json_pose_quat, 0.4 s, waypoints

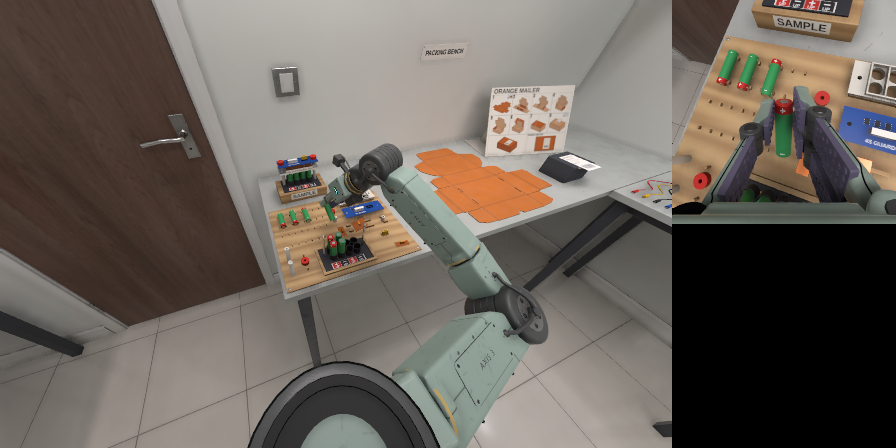R 764 70 105, 42 51 -75, 66 -74 -13, 17. Base. Head 4 44. Camera 238 6 524, 72 5 -70, 7 -100 0
{"arm": {"position": [0.764, 0.070, 0.105], "rotation": [0.181, -0.883, -0.312, -0.300], "gripper": 0.017}, "base": [0.000, 0.000, 0.000], "head": [0.075, 0.770]}

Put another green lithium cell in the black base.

{"arm": {"position": [0.715, 0.032, 0.130], "rotation": [0.284, -0.760, -0.349, -0.469], "gripper": 0.010}, "head": [0.072, 0.770]}
